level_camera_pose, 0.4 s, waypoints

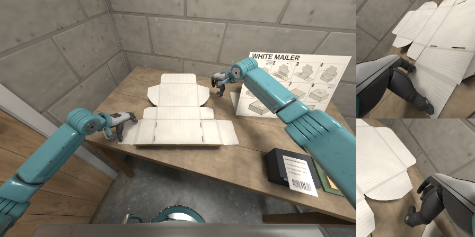R 199 441 540, -2 100 5, -24 -5 97, 26, tips 16 19 106, 16 75 107, 7 44 74. L -238 507 338, 1 100 3, -38 3 -93, 96, tips 15 14 122, 22 -105 124, 4 -106 125. Base. Head 0 52. Camera 522, 0 78 62, 100 0 0
R550610385498600505476495597026t500500500i500500500m500500500 L441627334501600503462503407096t500500500i500500500m500500500 B500500500 E500500

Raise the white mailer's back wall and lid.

R550614387498600506477494597026 L440630334500600500462500408096t500499501i500498500m500494500 E501500
